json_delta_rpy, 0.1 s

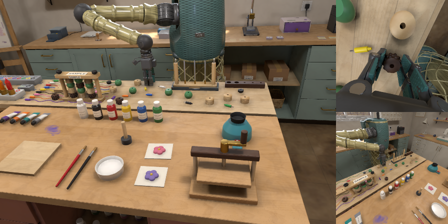R 477 -318 865, 0 0 -100, -99 15 0, 39. Base. Camera 1854 -112 1467, -86 -7 -51, -4 100 -7

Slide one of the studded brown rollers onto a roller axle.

{"arm": {"position": {"x": 0.0, "y": 0.2, "z": 3.8}, "grip": 0.26}}
